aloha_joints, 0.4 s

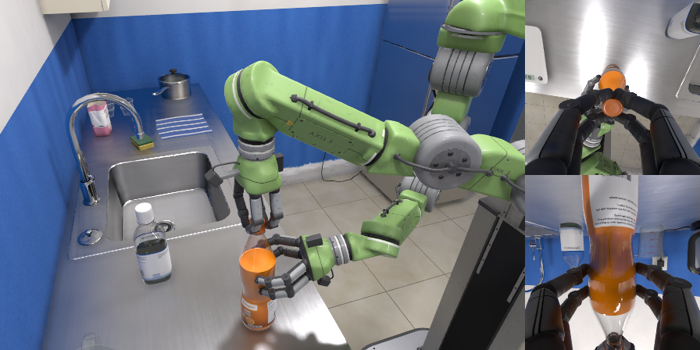R joints -35 -6 31 80 103 62 132, 647 -22 1066, 96 -19 -22, 19 98 0, 60, tips 18 -38 146, 18 38 146, -18 39 146, -18 -39 146. L joints -21 65 28 21 117 151 -123, 655 -24 1193, 0 0 -100, 15 -99 0, 0, tips 19 8 145, 18 -7 145, -18 -9 145, -18 8 145. Torso joints 793. Camera 814 483 1634, -27 -80 -54, -95 32 0
[-0.368, 1.135, 0.497, 0.362, 2.048, 2.640, -2.150, 0.00, 0.019, 0.008, 0.145, 0.018, -0.007, 0.145, -0.018, -0.009, 0.145, -0.018, 0.008, 0.145, -0.604, -0.100, 0.548, 1.395, 1.791, 1.087, 2.310, 0.48, 0.018, -0.038, 0.146, 0.018, 0.038, 0.146, -0.018, 0.039, 0.146, -0.018, -0.039, 0.146, 0.793]

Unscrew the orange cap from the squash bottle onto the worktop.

[-0.371, 1.149, 0.505, 0.331, 2.056, 2.621, -1.999, 0.00, 0.018, -0.004, 0.138, 0.018, 0.013, 0.134, -0.018, 0.011, 0.134, -0.018, -0.012, 0.134, -0.610, -0.088, 0.537, 1.393, 1.769, 1.111, 2.317, 0.36, 0.019, -0.018, 0.142, 0.018, 0.009, 0.139, -0.018, 0.010, 0.140, -0.018, -0.008, 0.138, 0.793]
